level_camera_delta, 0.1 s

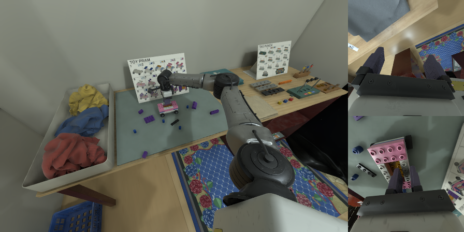R -51 512 615, 0 100 0, -30 0 95, 21. L -354 287 -420, 0 100 0, 36 0 93, 94. Head -69 47. Camera 594, 0 73 68, 100 0 0

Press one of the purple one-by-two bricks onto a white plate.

R492490498500497500507 L500500500
